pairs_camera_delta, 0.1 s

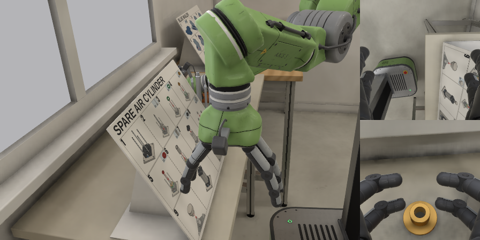R -50 -92 1302, -85 22 48, 36 -44 83, 39, tips 18 -28 131, 18 27 131, -18 27 131, -18 -27 131. L 84 109 579, 8 90 44, -94 -8 32, 126, tips 18 74 147, 18 -74 147, -18 -74 147, -18 74 147. Base. Camera 1339, -8 -90 -44

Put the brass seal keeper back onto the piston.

R: position x=+0 y=+4 z=+1 rotation rx=+0.0 ry=+0.0 rz=-0.1 grip=+1 thumb thumb_x=+0 thumb_y=+0 thumb_z=+0 index index_x=+0 index_y=+0 index_z=+0 ring ring_x=+0 ring_y=+0 ring_z=+0 | L: position x=+0 y=+0 z=+0 rotation rx=+0.1 ry=+0.0 rz=+0.0 | base forward=+0 left=+0 turn_left=+0.0
